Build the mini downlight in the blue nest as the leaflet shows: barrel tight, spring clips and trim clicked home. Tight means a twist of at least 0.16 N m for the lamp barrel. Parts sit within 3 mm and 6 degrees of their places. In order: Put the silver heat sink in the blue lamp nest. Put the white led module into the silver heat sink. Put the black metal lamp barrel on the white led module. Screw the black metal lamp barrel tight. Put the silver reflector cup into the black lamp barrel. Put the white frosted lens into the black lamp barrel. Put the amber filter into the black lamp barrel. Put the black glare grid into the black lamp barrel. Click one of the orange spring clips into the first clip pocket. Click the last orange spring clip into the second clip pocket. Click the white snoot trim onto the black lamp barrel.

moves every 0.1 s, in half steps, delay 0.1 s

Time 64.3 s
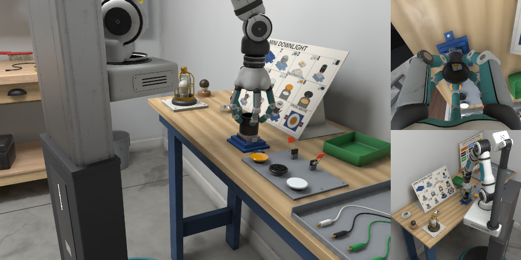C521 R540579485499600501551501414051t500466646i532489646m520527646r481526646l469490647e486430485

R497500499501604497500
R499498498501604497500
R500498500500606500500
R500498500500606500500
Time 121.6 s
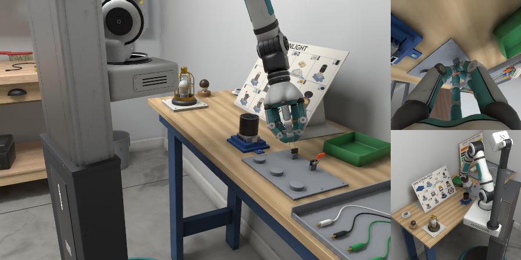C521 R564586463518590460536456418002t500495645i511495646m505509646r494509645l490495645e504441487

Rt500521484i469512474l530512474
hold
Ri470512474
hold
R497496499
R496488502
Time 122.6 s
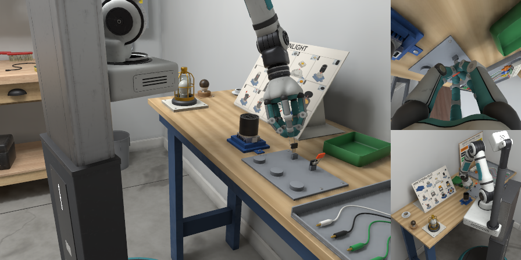C521 R563581464518590460536456418001t500495644i511495645m505509645r494509645l490495645e500438487

R478448534
R466434551
R456426567
R445432581503502503500t499520485i470513474m483472473r518472473
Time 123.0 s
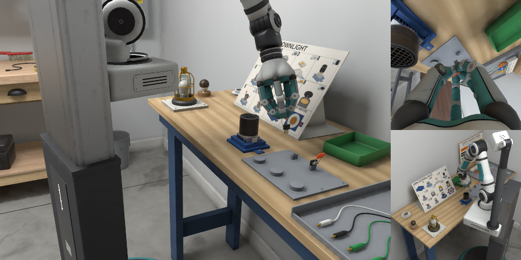C521 R557568475518590460536456418001t500495644i511495645m505509645r494509645l490495645e485430490

R437448588504502505500
R431472589506502504500
R431494585506502504500
R437514564506502504500
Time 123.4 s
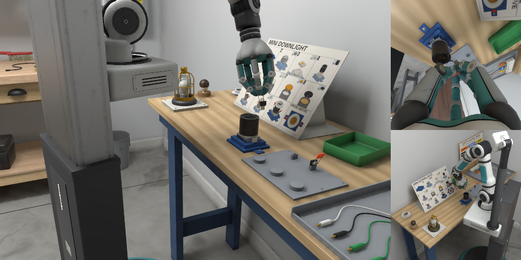C521 R543561494516591463536459416001t500495644i511495645m505509645r494509645l490495645e471426493

R446532540
R462548518503500503500
R476556500
R489550490503500501500
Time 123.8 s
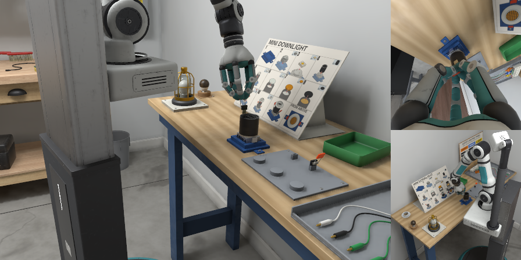C521 R534570500515592464536461415001t500495644i511495645m505509645r494509645l490495645e475427497

R497538488
R498520492
hold
R499498498
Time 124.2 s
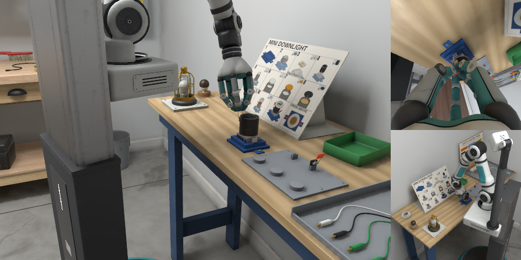C521 R534576499515593465536462415001t500495644i511495645m505509645r494509645l490495645e479429498

Rt499520485m484471473
R501500497t499520485i470514474
R503508497499500498500t499520485
R504518494t499520485
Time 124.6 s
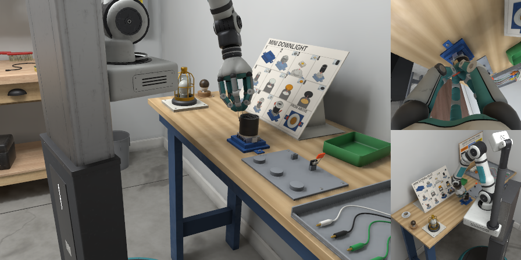C521 R534576498515592465536462415001t500495644i511495645m505509645r494509645l490495645e480429499

R505522496501500497500t499520485
R501520497t499519485
R499516498t499519485r518472472
R499514498t498519485
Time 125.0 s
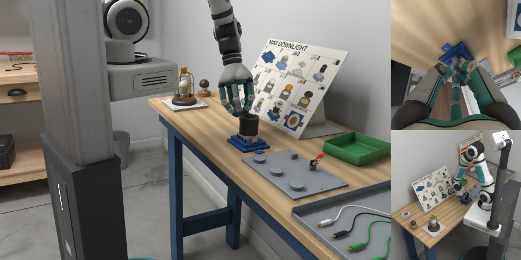C521 R534581498516592465536462415001t500495644i511495645m505509645r494509645l490495645e484431501

R499508498t498519485
Rt498519486
Rt498519486
Rt498519486i470514473r517472473
Rt498519486
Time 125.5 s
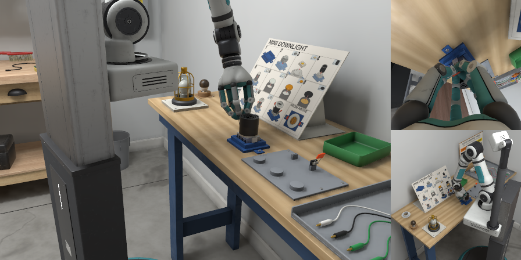C521 R534582498516592465536462415001t500495644i511495645m505509645r494509645l490495645e485432501

R501504497t498519485
R500508496t498519485
R502510495t498519486
R501514493t498519486m485471473
R501516493t498519486
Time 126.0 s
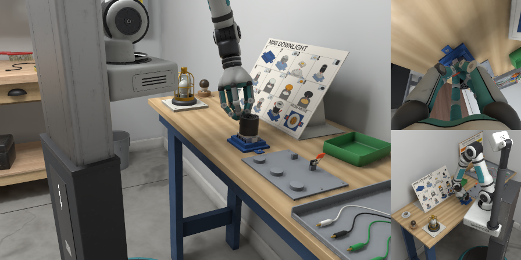C521 R535583498517592465536461415001t500495644i510495645m505508645r494509645l490495645e487432502

R503516492t500521484i469511474m481473473r519474474
R502516490
R502516490
hold
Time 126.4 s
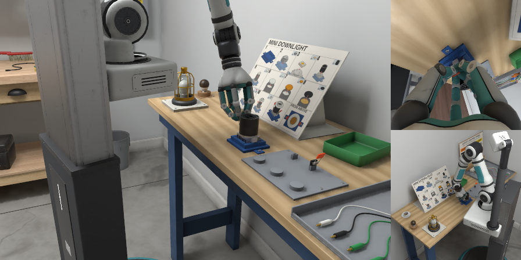C521 R534583498517592465536461415001t500495644i510495645m505509645r494509645l490495645e487432502

hold
R501510493
R502506495
R500502496
R499498498
R499494498
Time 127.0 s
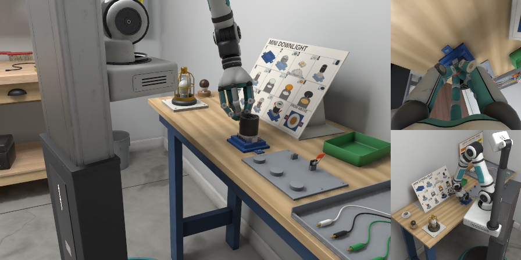C521 R534583498516592465536462415001t500495644i510495645m505509645r494509645l490495645e486432501

R499492498
R499492498
hold
hold
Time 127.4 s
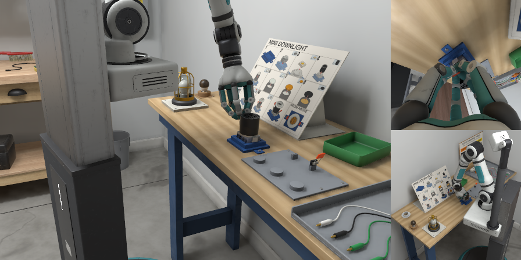C521 R535582497516592465536462415001t500495644i510495645m505509645r494509645l490495645e485432501

hold
R500502500
R500506500
R499506498
R499502498
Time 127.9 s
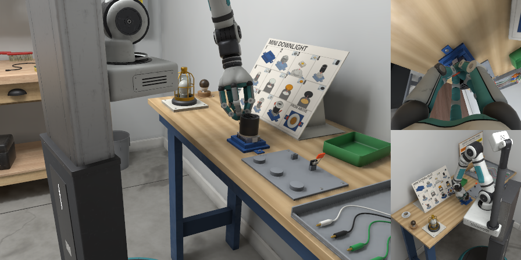C521 R535583498516592465536462415001t500495644i510495645m505509645r494509645l490495645e486432501

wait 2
Rt500511493i483507489m490485489r511485489l517507489
Rt500500501i499500500m500499500r500499500l501500500
Rt500499500i501500500m500501500r500501500l499500500
Rm500500499r500500499
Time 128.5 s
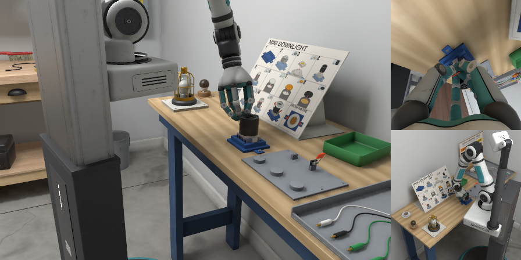C521 R534582498516592465536462415005t500493646i513494647m506510646r493510646l488493646e486432501

Rt500500499m500500499r500500499
Rt500499499i499500499m500500499r500500499l501501499
Rt500495499i503499499m503503499r498503499l497500499
Rt500492501i503499500m504504500r497505500l496500500
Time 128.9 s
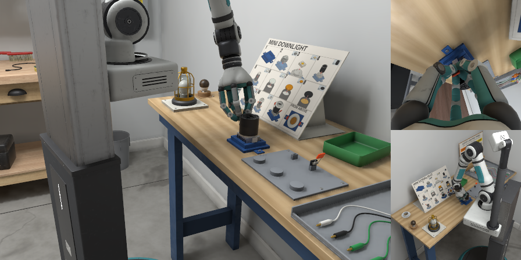C521 R535583498516592465536462415008t500492644i514494646m507512645r492512645l486493646e486432501

Rt500492502i503500500r496504501l497501500
Rt500494502i501501501m502502501r498502501l499501501
R497494499m501500501r499501501
R496488502i501501500
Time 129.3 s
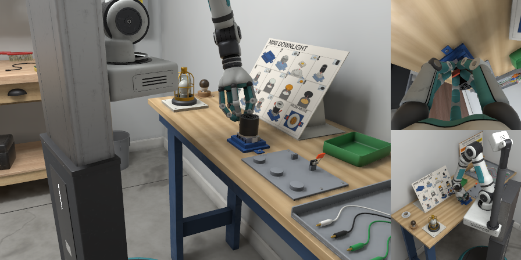C521 R534582498516592465536462415020t500483646i517494647m510515646r489515646l483494646e486432501

R496478506500496500500t500499500
R497468508500490500500r501499500l499500500
R506460504500480500500
R522454494500464500500
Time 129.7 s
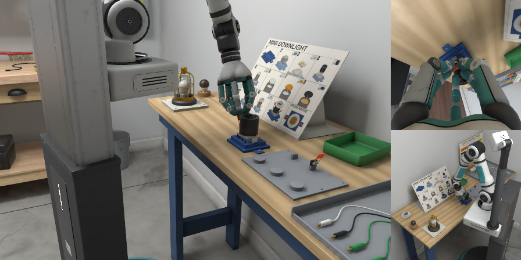C521 R535576499519592467543461418020t500482646i517495646m510514647r489515646l483494647e479429499

R541450483500450500500
R556448474497440499500
R562454467497438499500
R559462466499442498500
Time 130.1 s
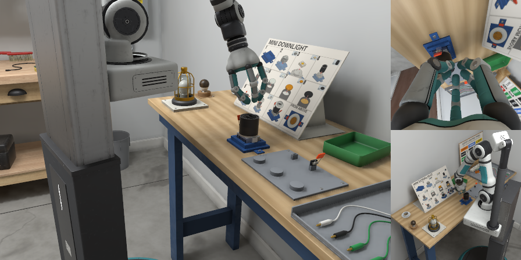C521 R546566495531592476572461443020t500482646i517495646m510514647r490514646l483494647e470426491

R552470469499448498500
R543474474499454498500
R535480475500462500500
R529484478500466500500
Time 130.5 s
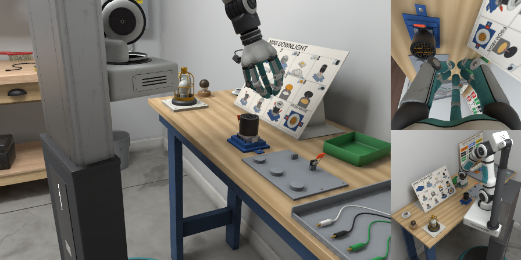C521 R556560490538592489587461470020t500482646i517495646m510514647r490514646l483494647e467425487

R528486478497470499500
R524488480497472499500
R522490481499474498500
R520490482499476498500
